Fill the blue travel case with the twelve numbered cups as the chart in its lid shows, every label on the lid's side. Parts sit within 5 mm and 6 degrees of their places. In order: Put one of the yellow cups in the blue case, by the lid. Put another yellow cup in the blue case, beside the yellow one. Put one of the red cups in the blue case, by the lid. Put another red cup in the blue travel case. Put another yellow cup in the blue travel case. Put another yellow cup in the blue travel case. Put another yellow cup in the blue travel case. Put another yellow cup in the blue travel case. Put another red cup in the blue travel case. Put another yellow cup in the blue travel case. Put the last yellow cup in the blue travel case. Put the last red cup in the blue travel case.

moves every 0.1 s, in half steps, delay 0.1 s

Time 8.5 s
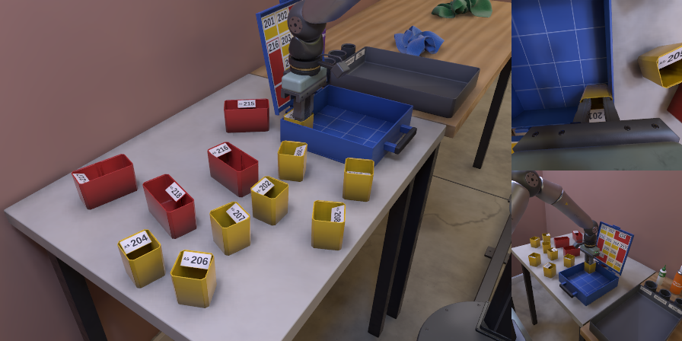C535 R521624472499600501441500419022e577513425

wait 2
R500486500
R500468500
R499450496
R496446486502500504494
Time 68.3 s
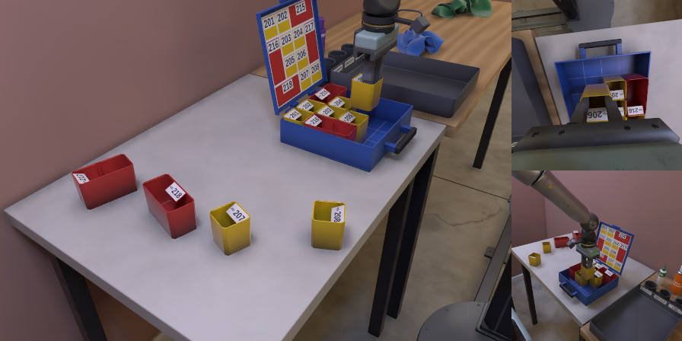C535 R558606478500600499441499419029e604494420

hold
hold
hold
R498508498502500498500
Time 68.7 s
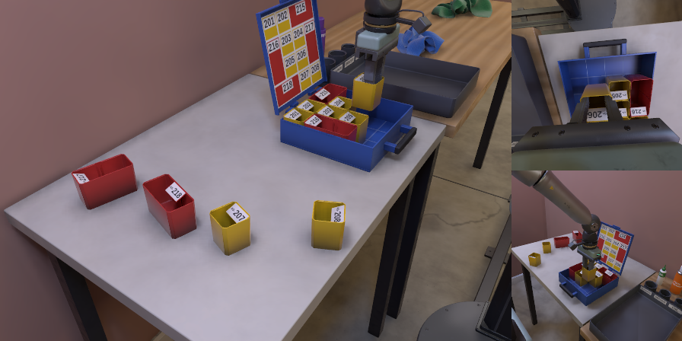C535 R559606479500600499441499419029e603494421

R498518498
R498532500
R500546500
R498554500
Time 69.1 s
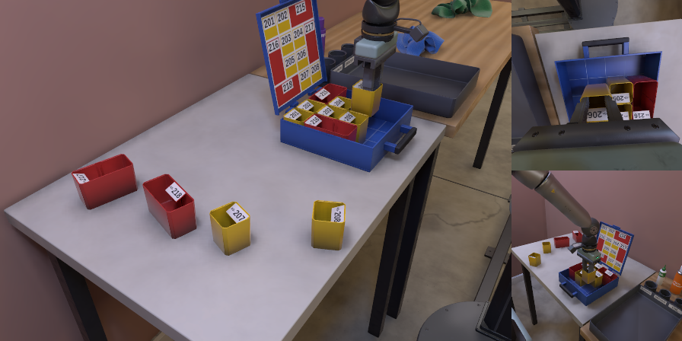C535 R559613479501600500442500419029e599497422

R496554501
R498546500
R498534498
R500518498
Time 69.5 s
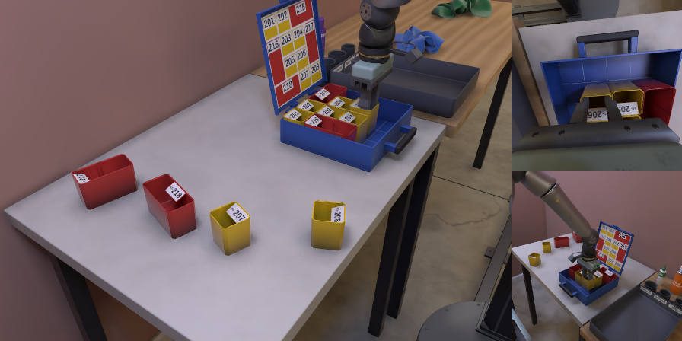C535 R558623479501600500442501419029e593501425

R500508500
hold
hold
R500502500500500500493
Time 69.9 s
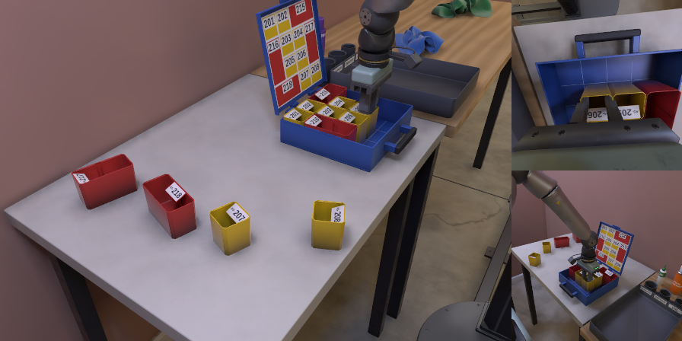C535 R558624479501600500442501419029e593501425

hold
hold
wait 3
R500484500
R498468500
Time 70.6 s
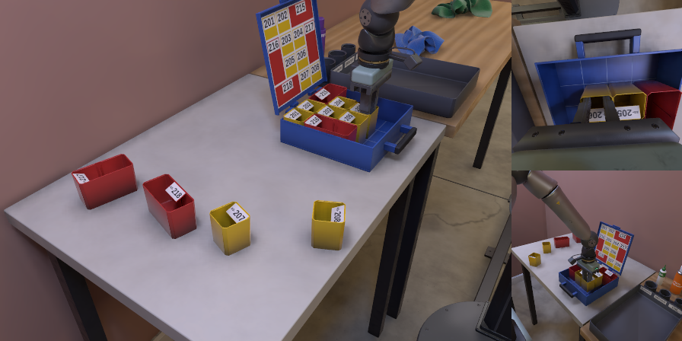C535 R558624479501600500442501419022e593501425

R496452499500502502500
R487446494501506504540
R465458478500518514540
R438480460497530525540
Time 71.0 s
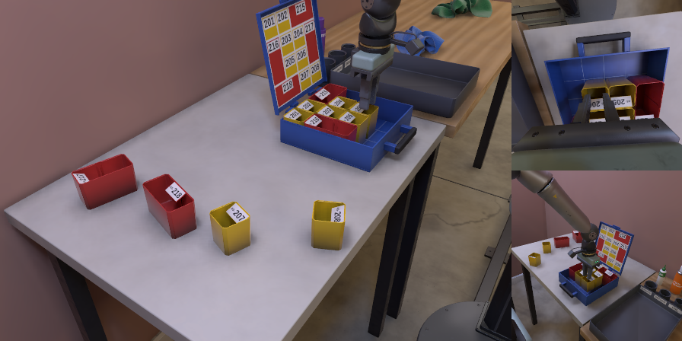C535 R556613478498600501438499421036e599496421

R412494441491542537519
R394498431484548544500
R390498427477552537500
R389498423471552526500
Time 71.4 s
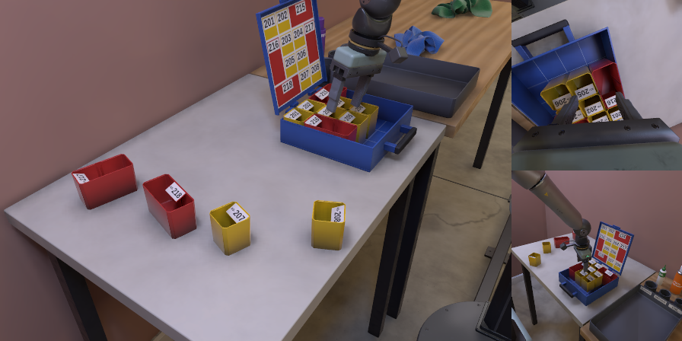C535 R536612464470595497420473446070e601496419

R391498421466550516500
R393500423463548509500
R393500423464548503500
R395500423464548501500
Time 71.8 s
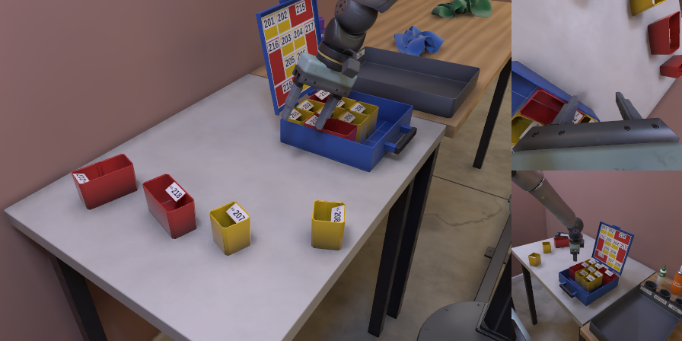C535 R512612448458590488411457489070e591501414

R395498423462546501500
R394498425462546501500
R396500425465546492500
R400502424468546484500
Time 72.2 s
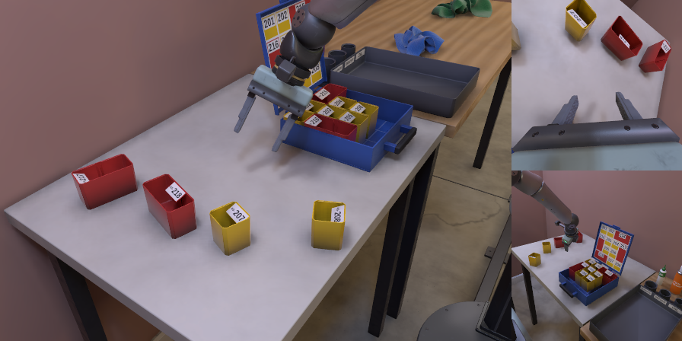C535 R489611431453586479414461533070e580509408

R400506426474548473500
R402508430480548466500
R409514433487546463500
R422516441494542467500
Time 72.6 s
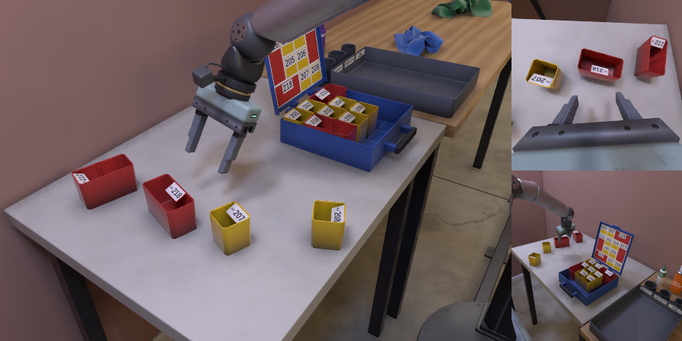C535 R467613415465591478426488566070e564529396

R444516457497532476500
R467510476498520486500
R483502490
R494500497500502500500
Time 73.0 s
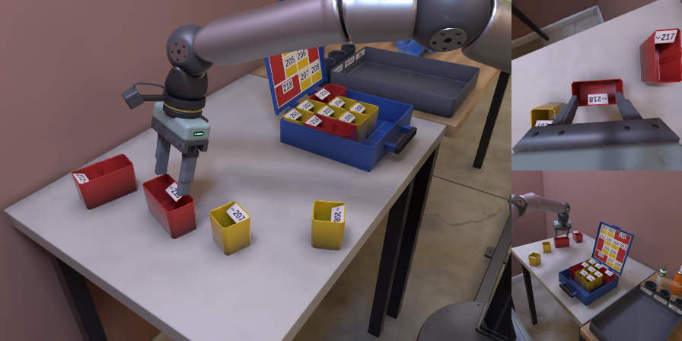C535 R457616407477596482440501580070e556543395

hold
hold
R496518497
R491536493
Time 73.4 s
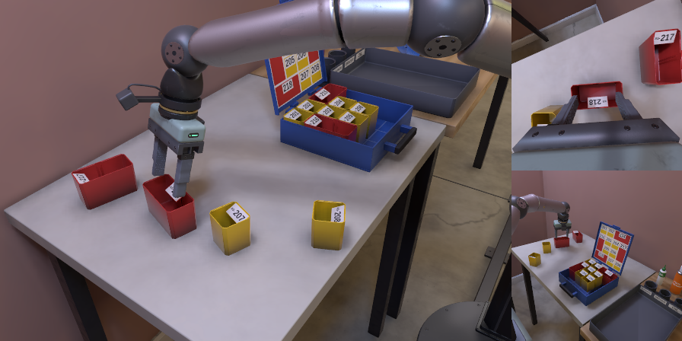C535 R456617406477596482440500580070e556544395

R489540491
R491532493
R496522497
R498512498500500500516
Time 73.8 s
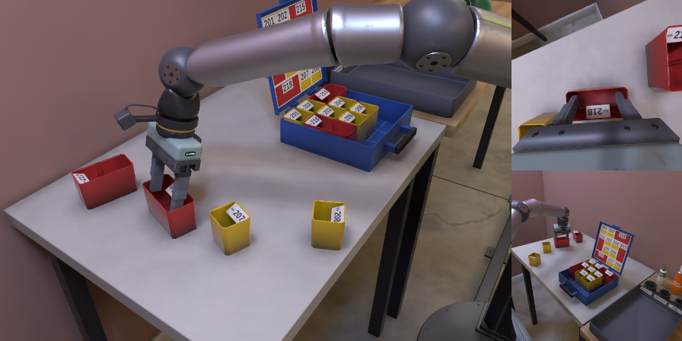C535 R454625405477596482440500580070e554549395

hold
hold
hold
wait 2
R500486500
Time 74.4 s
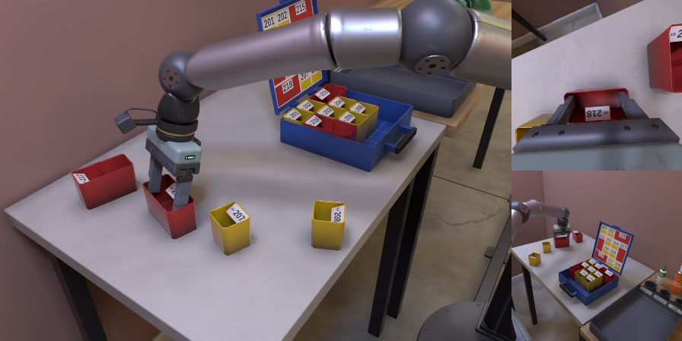C535 R454625405477596482440500580083e554549395

R502466502
R513434506500492500500
R532414514500482500500
R562416530500468500500e539418503
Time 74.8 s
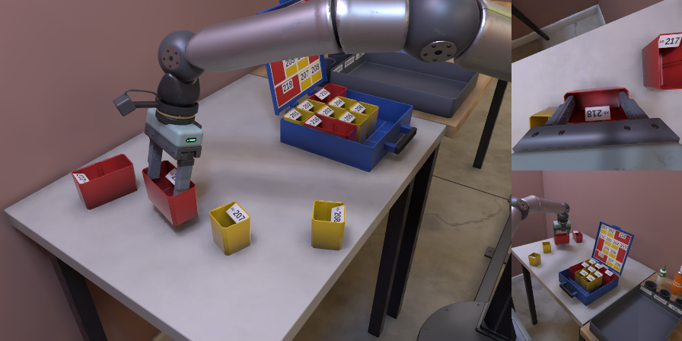C535 R457612407478596481435500576083e557541396

R588434541500454500500
R603460547500446500500
R614484552500442500500
R616498554500440498500
